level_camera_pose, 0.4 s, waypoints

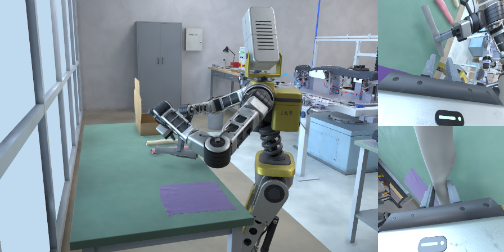R -36 498 1491, -13 81 -57, 18 58 79, 30. L -50 383 1359, 19 64 74, 68 -64 37, 27. Base. Camera 580, 0 25 97, 100 -2 0
R491624623487581443518558579030 L488596590519564574568436537027 B500500500

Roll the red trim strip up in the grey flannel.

R486630623490589456520545587023 L486597589521574564579449534027
